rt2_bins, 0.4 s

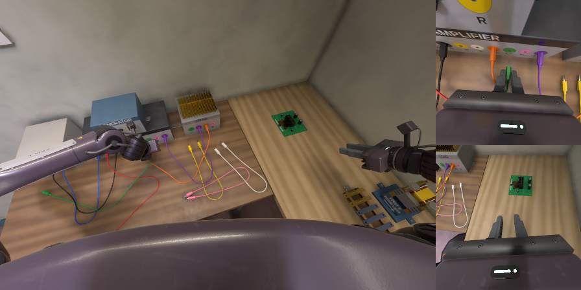R 386 -454 987, 65 30 -70, 43 -90 0, 24. L 509 270 839, 48 12 -87, 26 -97 1, 12. Base. Camera 122 -5 1477, 53 -3 -85, -6 -100 0

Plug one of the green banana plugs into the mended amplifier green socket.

0 128 128 128 128 128 128 199 141 132 127 128 128 128 254 128 128 128
